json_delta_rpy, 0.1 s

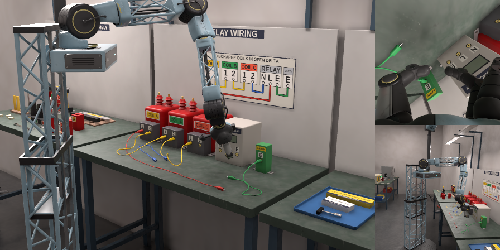R 672 191 117, 26 53 -81, -18 85 50, 31, tips 0 -28 158, 30 125 157, 0 26 160, -30 124 157. Base. Camera 458 -1898 763, 1 97 -24, 100 -1 0

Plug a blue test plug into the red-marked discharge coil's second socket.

{"arm": {"position": {"x": -16.8, "y": 7.2, "z": 0.1}, "rotation": {"roll": -1.0, "pitch": 0.0, "yaw": -5.0}, "grip": 0.20}}
